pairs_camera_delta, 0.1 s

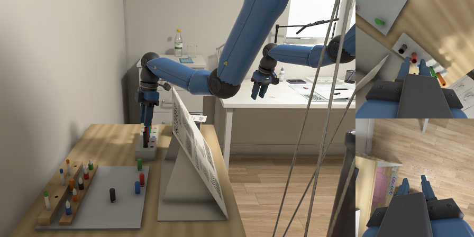R 375 -108 1405, -10 78 62, 90 -19 39, 34. L -123 10 1149, -12 95 28, -50 -30 81, 28. Base. Camera 1345, 1 -94 -35

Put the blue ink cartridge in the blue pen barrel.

R: position x=+0 y=+0 z=+0 | L: position x=-21 y=-12 z=-25 rotation rx=-1.6 ry=+1.4 rz=-0.9 | base forward=+0 left=+0 turn_left=+0.0
